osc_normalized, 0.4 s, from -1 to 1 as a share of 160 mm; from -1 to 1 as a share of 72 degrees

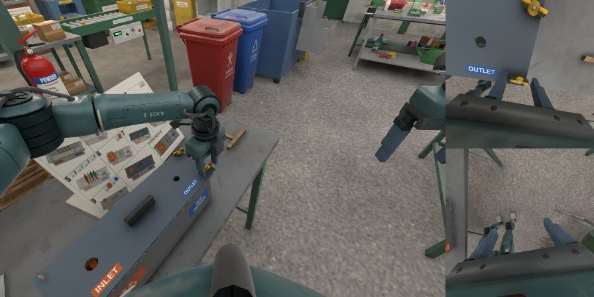R 379 -328 317, 0 -1 -100, 0 -100 1, 96. L 503 58 131, 0 0 -100, 83 -55 0, 48. Base. Camera 111 3 579, 72 2 -69, 3 -100 0

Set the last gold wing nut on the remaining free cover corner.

[0.000, 0.000, 0.000, 0.000, 0.000, 0.000, -0.74, -0.002, 0.001, 0.175, 0.000, 0.000, 0.000, 0.13, 0.000, 0.000, 0.000]
